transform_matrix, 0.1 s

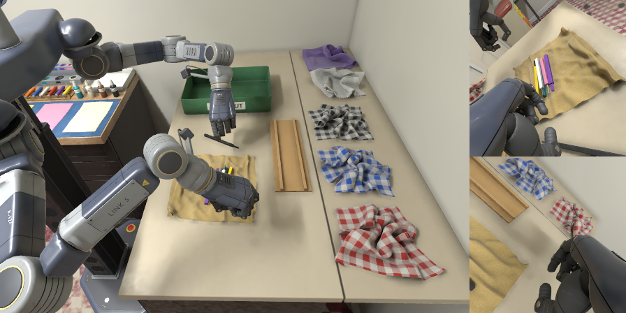R 552 -244 87, 0 0 -100, 99 13 0, 9, tips 18 30 106, 18 64 108, 6 43 74, -10 40 66, -22 39 60. L 489 59 62, 0 -1 -100, -3 100 -1, 10, tips 18 -29 107, 18 -65 108, 7 -43 74, -10 -40 66, -21 -39 59. Base. Camera 602 -637 641, -7 71 -70, 100 4 -7
right matrix: -0.134 0.991 0.000 0.552 0.991 0.134 0.002 -0.244 0.002 0.000 -1.000 0.087; gripper: 0.009; thumb: 0.018 0.030 0.106; index: 0.018 0.064 0.108; middle: 0.006 0.043 0.074; ring: -0.010 0.040 0.066; little: -0.022 0.039 0.060
left matrix: -1.000 -0.027 0.004 0.489 -0.027 1.000 -0.008 0.059 -0.004 -0.008 -1.000 0.062; gripper: 0.010; thumb: 0.018 -0.029 0.107; index: 0.018 -0.065 0.108; middle: 0.007 -0.043 0.074; ring: -0.010 -0.040 0.066; little: -0.021 -0.039 0.059
base: 0.000 0.000 0.000

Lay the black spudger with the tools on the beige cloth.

right index: 0.017 0.064 0.108
left matrix: -0.994 0.112 0.002 0.487 0.112 0.994 0.001 0.068 -0.002 0.001 -1.000 0.059; thumb: 0.018 -0.030 0.107; ring: -0.010 -0.040 0.065
